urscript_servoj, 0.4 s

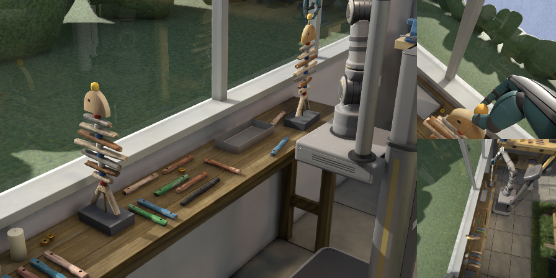R joints 51 3 0 76 38 89 -48, 377 -197 453, -2 26 -97, 99 10 0, 9, tips 14 23 104, 13 51 106, 6 37 53. Torso joints 518. Base. Camera -747 1751 957, 58 -69 -42, -77 -64 0
servoj([0.8949, 0.0490, 0.0060, 1.3299, 0.6659, 1.5617, -0.8410])
rq_move(227)
set_thumb([0.014, 0.023, 0.104])
set_index([0.013, 0.051, 0.106])
set_middle([0.006, 0.037, 0.053])
set_torso([0.518])
set_base([0.000, 0.000, 0.0000])

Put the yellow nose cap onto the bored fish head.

servoj([0.8921, 0.0429, 0.0072, 1.3597, 0.6655, 1.5405, -0.8526])
rq_move(255)
set_thumb([0.015, 0.036, 0.101])
set_index([0.015, 0.037, 0.101])
set_middle([0.006, 0.037, 0.052])
